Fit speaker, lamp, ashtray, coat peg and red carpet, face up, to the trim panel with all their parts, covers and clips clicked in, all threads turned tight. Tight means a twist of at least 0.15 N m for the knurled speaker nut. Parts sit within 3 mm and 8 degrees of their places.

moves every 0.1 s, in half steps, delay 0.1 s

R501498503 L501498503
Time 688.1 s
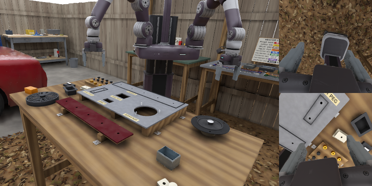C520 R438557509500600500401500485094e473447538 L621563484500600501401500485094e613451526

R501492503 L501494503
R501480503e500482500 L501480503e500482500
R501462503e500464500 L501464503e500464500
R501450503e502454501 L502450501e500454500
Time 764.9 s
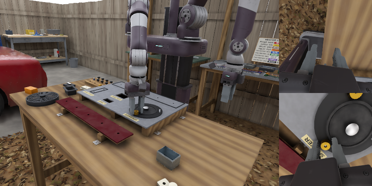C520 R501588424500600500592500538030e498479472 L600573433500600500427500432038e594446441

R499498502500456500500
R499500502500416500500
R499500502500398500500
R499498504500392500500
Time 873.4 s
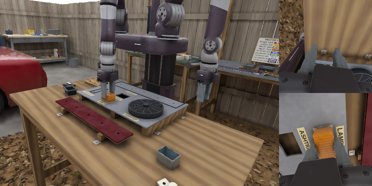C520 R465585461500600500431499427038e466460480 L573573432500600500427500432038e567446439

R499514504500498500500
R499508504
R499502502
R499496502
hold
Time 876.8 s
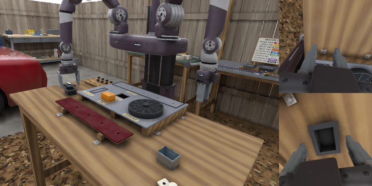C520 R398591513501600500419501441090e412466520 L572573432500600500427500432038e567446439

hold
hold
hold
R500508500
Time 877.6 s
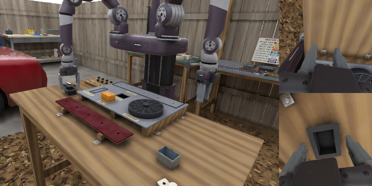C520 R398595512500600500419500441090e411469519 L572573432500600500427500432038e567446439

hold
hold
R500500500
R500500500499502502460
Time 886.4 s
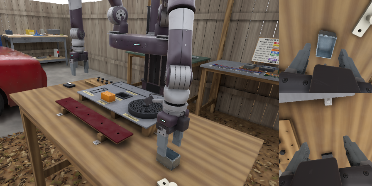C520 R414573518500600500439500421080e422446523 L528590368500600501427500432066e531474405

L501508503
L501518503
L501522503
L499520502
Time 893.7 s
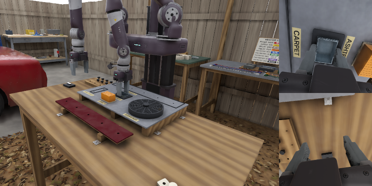C520 R413573518500600500439500421080e422446523 L482588479500600500432500427042e473462479

R502498501500500500460
R504498501500500500462
R504498500
R500498500 L503496499
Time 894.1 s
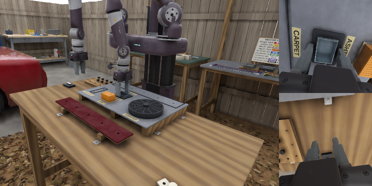C520 R413573519500600500439500421034e422446523 L482589479500600500432500427055e473462479

R481502499 L503476499
R457506500 L503456493500502500500
R433508501506500502500 L505444470500510500500
R414510505509500504500 L509442445500520500500
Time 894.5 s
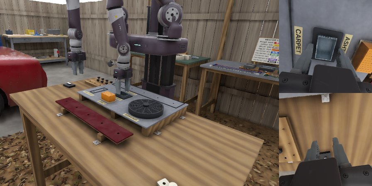C520 R407574519500600500439500421034e414448522 L483582478500600500431500428055e476454476

R403512505509500504500e454524501 L516458422500528500500
R399514510507500503500 L520476405500534500500
R404518520506500502500 L523490397498536499500
R411522534 L523494397498536499500
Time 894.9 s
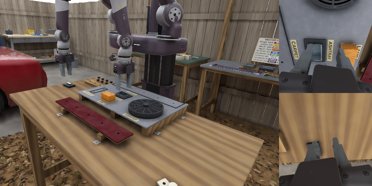C520 R387577520499600506439504421034e403454524 L485575461500600501417500444055e484448457

R427528555497500501500 L523496399498536499500
R448532572494500500500 L524496402496536499500
R475536585492500499500e481522542 L523494399496536499500e538498427
R503536585491500501500 L522494401498536499500
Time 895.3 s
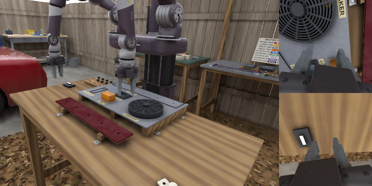C520 R373584532500600504439503421034e395462536 L490574440500600501406500467055e494447441

R537532569493500502500 L523498399498536499500
R561526548 L523498399500536500500e546506454
R558524527 L522494395500536500500e549508459
R540522514e491518512 L522492395499536502500e528506479
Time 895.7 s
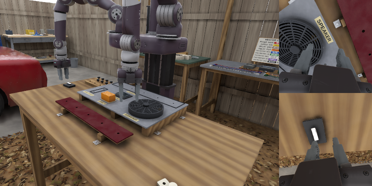C520 R381592545500600500439500421034e395466546 L494574419500600501400500493055e503448429

R519514506500500500500e490512504 L525494400498536499500e535514460
Re493506502 L522496407498532499500e527514459
L518498428498526499500
L514498449498518499500
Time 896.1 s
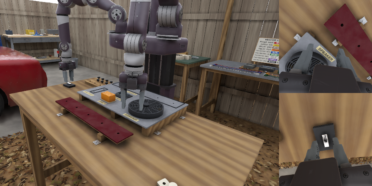C520 R384594546500600500439500421034e393468547 L498573400500600501401500517055e509451422

L508498473498510499500
hold
hold
hold
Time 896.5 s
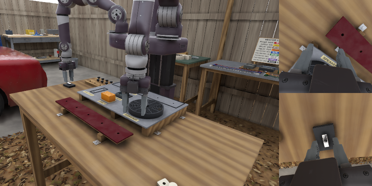C520 R384594546500600500439500421034e394467547 L499573395500600500403500523055e510451420

L502498501
hold
L504498500
hold
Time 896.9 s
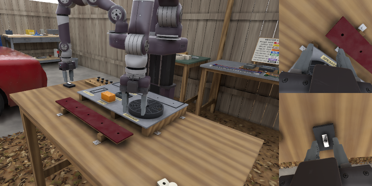C520 R384594546500600500439500421034e394468547 L499573395500600500403500523055e510451421

L503500499
hold
hold
R502506501
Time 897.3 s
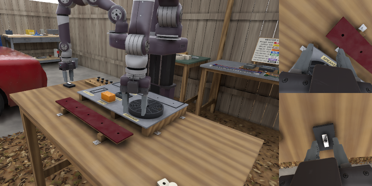C520 R384594546500600500439500421034e394467547 L499573394500600500403500523055e510452420

R502516501
R502522501
R502524501
R502516501
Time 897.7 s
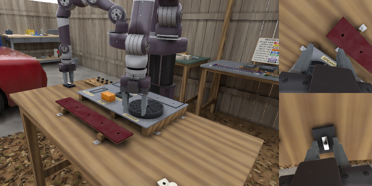C520 R384599546500600500439500421034e394472547 L499573394500600500403500523055e510452420

hold
hold
hold
R500498500
R500498500500500500466
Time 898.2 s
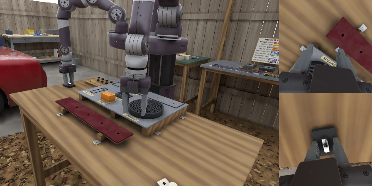C520 R384600546500600500439500421034e394473547 L499573394500600500403500523055e510452420

hold
hold
hold
R502494501
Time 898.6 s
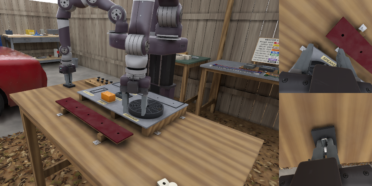C520 R384599546500600500439500421011e394473547 L499573394500600500403500523055e510452420

R502476501
R506454496
R522440477
R540436453500502500500
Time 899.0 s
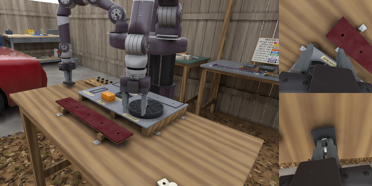C520 R385592544500600500439500421011e396465545 L499573395500600500403500523055e510452420

R554452433
R568474421500502500500
R573486419501502498500
R575490420501504498500
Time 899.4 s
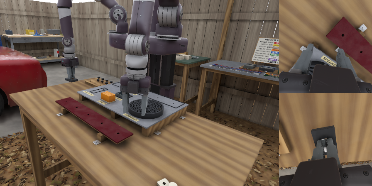C520 R398584529499600501438500422011e402457530 L499573394500600500403500523055e510452420

R573490424
R580490424498502499500
R582490429
R586490431498502499500
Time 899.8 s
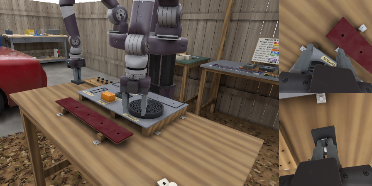C520 R414582513499600501436500423011e412455511 L499573394500600500403500523055e510451420

R586488435498504499500
R591490439
R589490443497502497500
R593490444497502497500
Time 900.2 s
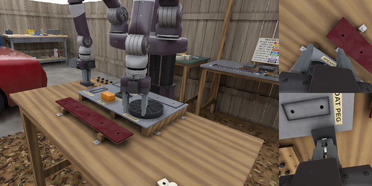C520 R432580499499600501435500424011e429453495 L499573394500600500403500523055e510452420

R596490448499502497500
R596490454499502497500
R599490457499504497500
R599490462
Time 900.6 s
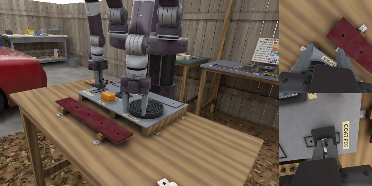C520 R452578489499600500433499426011e452451485 L499573394500600500403500523055e510452420

R600490464
R599492466499502497500
R598498470501504498500
R590506473
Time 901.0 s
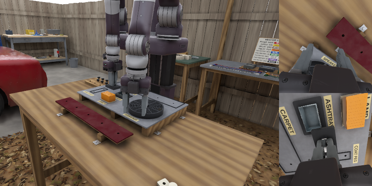C520 R473577482499600500432500427011e473450483 L499573394500600500403500523055e510452420

R563520482
R533528494
R511522500
hold
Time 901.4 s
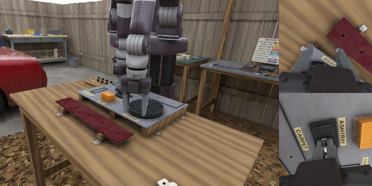C520 R482581479500600501431500427011e481454482 L499573394500600500403500523055e510452420

hold
hold
hold
R501498503
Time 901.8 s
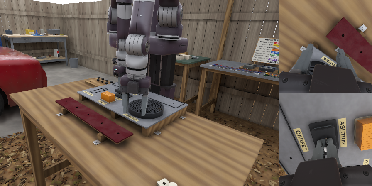C520 R482582479500600500432500427011e481454482 L499573394500600500403500523055e510452420

R501498503
R501498503
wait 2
R500504504
R499508504
R499510504
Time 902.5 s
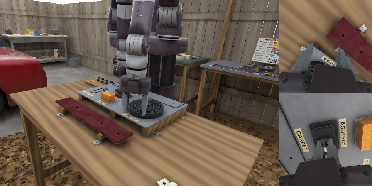C520 R483582479500600501432500427011e482455482 L499573394500600500403500523055e510452420

R499508502
R501508503
R500508504
R500506504
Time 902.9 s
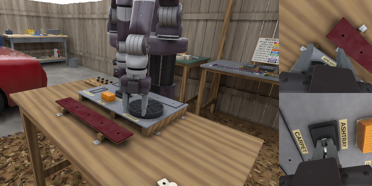C520 R482584479500600501431500427011e482457481 L499573394500600500403500523055e510452420

R499506504498500499500
hold
hold
R499502504
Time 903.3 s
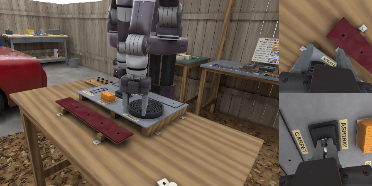C520 R482584479499600501432500427011e482457481 L499573394500600500403500523055e510452420

R499498504
R499494504
R499490502
R501496503
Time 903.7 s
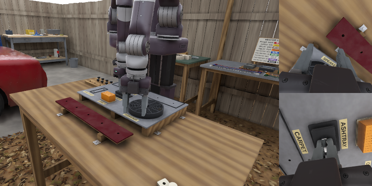C520 R482584479500600500432500427011e482456481 L499573394500600500403500523055e510452420

R501504503
R501508503
R499506504
R499504504
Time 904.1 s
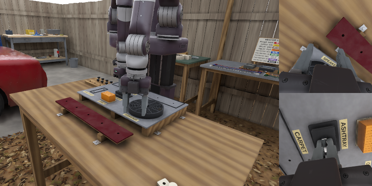C520 R482584479500600500432500427011e482457481 L499573394500600500403500523055e510452420

hold
hold
R499498504
R499492504
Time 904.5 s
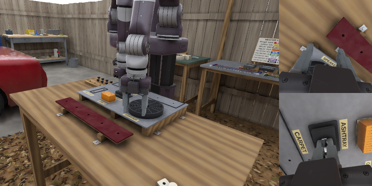C520 R482584479500600500431500427011e482457481 L499573394500600500403500523055e510452420

hold
R501500503
R501508503
R499508502
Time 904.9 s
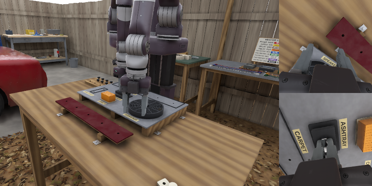C520 R482584479500600500432500427011e482457481 L499573394500600500403500523055e510452420

R499504502
hold
hold
R501506503
R501512503
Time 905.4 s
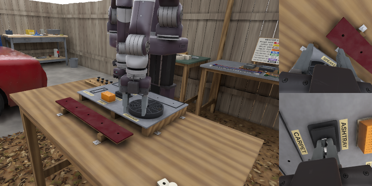C520 R482585479500600500432500427011e482458481 L499573394500600500403500523055e510452420

R499516502
R499520502
R499522502
hold
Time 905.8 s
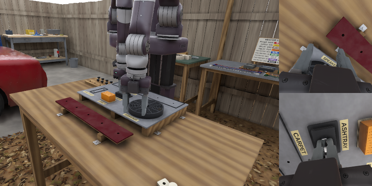C520 R482586479500600500432500427011e481459480 L499573395500600500403500523055e510452420

hold
R498500499
hold
hold
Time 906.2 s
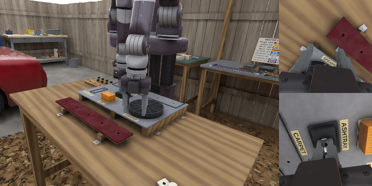C520 R482586479500600500431500427011e481459480 L499573394500600500403500523055e510452420

hold
hold
R500492500
R500484500
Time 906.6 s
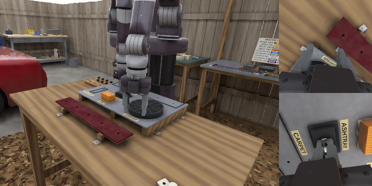C520 R482586479500600500432500427011e482459480 L499573394500600500403500523055e510452420

R500476500
R500476500
R500484500
hold
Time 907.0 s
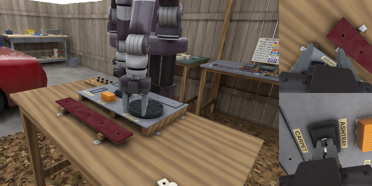C520 R482582479500600500432500427011e481455482 L499573394500600500403500523055e510452420

hold
hold
R499502502
R499506502
